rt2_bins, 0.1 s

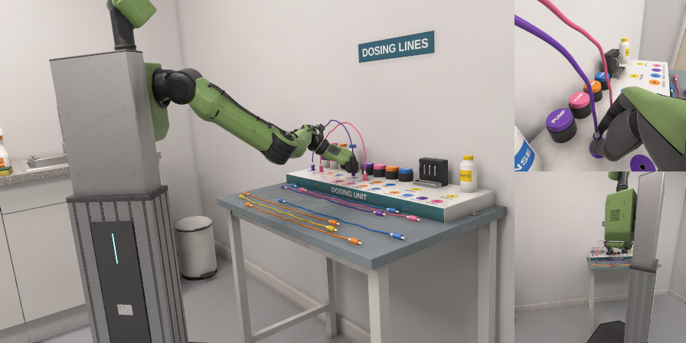R 451 -640 875, 49 -35 -80, -57 -82 1, 1, tips 14 36 124, 16 59 126, 7 45 63, -10 43 55. Base. Camera -1178 -694 1220, 95 25 -19, 23 -97 -9

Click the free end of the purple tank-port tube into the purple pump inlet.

0 128 128 127 128 128 130 253 129 134 125 130 121 124 128 128 128 128 128 129 128 128 128
